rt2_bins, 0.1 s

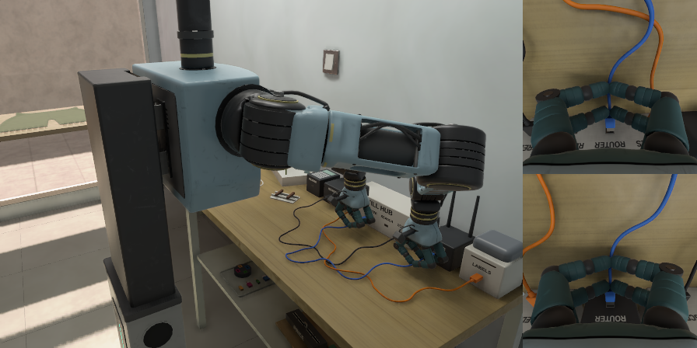R 521 -198 20, 6 0 -100, 1 100 0, 0, tips 19 -5 110, 19 7 110, -19 8 109, -19 -8 109. L 518 32 21, 7 1 -100, 4 100 2, 0, tips 19 5 109, 19 -8 109, -19 -8 109, -19 8 109. Base. Camera -225 -715 602, 46 80 -37, 86 -51 -2

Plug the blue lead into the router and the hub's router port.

0 130 128 128 128 128 128 254 128 128 128 128 128 128 128 128 128 128 128 128 129 128 128 128 128 128 254 128 128 128 128 128 128 128 128 128 128 128 128 128 128 128
